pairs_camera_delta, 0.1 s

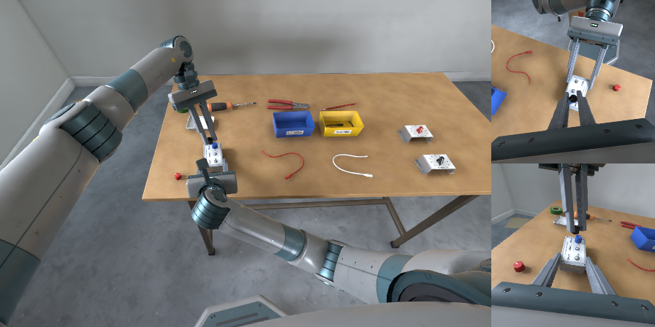R -103 2 756, -11 -38 92, 99 -10 7, 59. L -114 -79 745, 28 86 44, -83 44 -33, 18. Camera 627, 0 -61 -79

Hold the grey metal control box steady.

R: position x=+0 y=+0 z=+1 rotation rx=-0.1 ry=+0.1 rz=+0.1 grip=-10 | L: position x=+1 y=+2 z=+0 grip=-18
